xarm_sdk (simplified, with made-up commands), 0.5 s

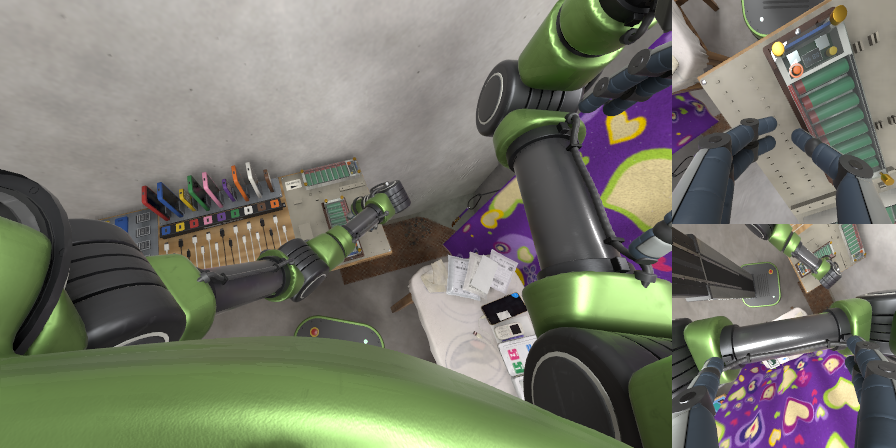R 278 -208 1621, -1 0 -100, 100 0 -1, 126, tips 0 -75 146, 12 74 147, -12 74 147. L 502 -14 918, -1 -1 -100, 11 99 -1, 15, tips 0 17 145, 12 -16 147, -12 -16 147. Base. Head 10 66. Camera 98 9 1814, 40 7 -91, 17 -99 0
right.set_servo_cartesian([277.7, -207.7, 1620.9, -179.7, 0.0, 90.0])
right.set_gripper_position(850)
right.move_thumb(0.0, -74.9, 145.6)
right.move_index(11.5, 73.7, 146.7)
right.move_middle(-11.5, 73.7, 146.7)
left.set_servo_cartesian([501.9, -13.9, 917.8, -179.5, -0.5, 173.4])
left.set_gripper_position(103)
left.move_thumb(0.0, 16.6, 145.4)
left.move_index(11.5, -15.9, 146.8)
left.move_middle(-11.5, -15.7, 147.0)
base.move(0.0, 0.0, 0.0)
head.move(9.7, 65.8)

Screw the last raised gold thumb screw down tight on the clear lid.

right.set_servo_cartesian([269.6, -207.4, 1622.2, -180.0, 0.0, 90.0])
right.move_index(11.5, 73.6, 146.8)
right.move_middle(-11.5, 73.6, 146.8)
left.set_servo_cartesian([497.4, -13.9, 920.0, -179.6, -0.4, 173.4])
left.set_gripper_position(102)
left.move_thumb(0.0, 17.0, 145.4)
left.move_index(11.5, -16.0, 147.2)
left.move_middle(-11.5, -16.1, 147.2)
base.move(35.0, 0.0, 0.1)
head.move(9.6, 65.7)
